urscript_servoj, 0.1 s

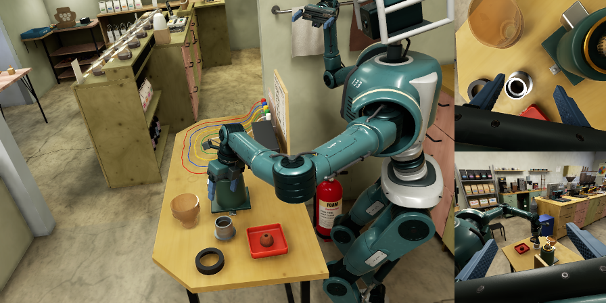R joints 51 44 23 117 -53 90 -16, 306 -244 521, 19 98 -7, 96 -18 21, 110. L joints 89 61 -94 108 -105 79 18, 489 298 134, 25 7 -97, -49 -85 -19, 78. Torso joints 404. Base. Camera 87 1086 798, 36 -78 -51, -93 -35 -12
servoj([0.8888, 0.7734, 0.4058, 2.0379, -0.9190, 1.5646, -0.2732]) # right
rq_move(0) # right
servoj([1.5610, 1.0611, -1.6375, 1.8846, -1.8380, 1.3829, 0.3171]) # left
rq_move(74) # left
set_torso([0.404])
set_base([0.000, 0.000, 0.0000])

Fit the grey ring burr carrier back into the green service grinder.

servoj([0.8838, 0.7715, 0.4090, 2.0403, -0.9194, 1.5655, -0.2744]) # right
servoj([1.4880, 1.1357, -1.6392, 1.9228, -1.9456, 1.3015, 0.7400]) # left
set_torso([0.405])
set_base([0.000, 0.000, 0.0001])
